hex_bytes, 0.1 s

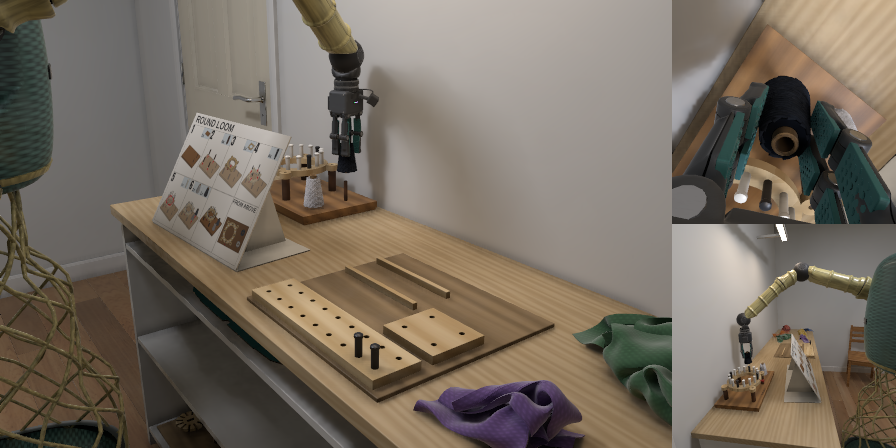R 24 349 1631, 0 100 0, -59 0 -81, 37. Base. Camera 521, 0 33 95, 100 1 0

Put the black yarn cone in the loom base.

7F87F9859800800800BD7800800800
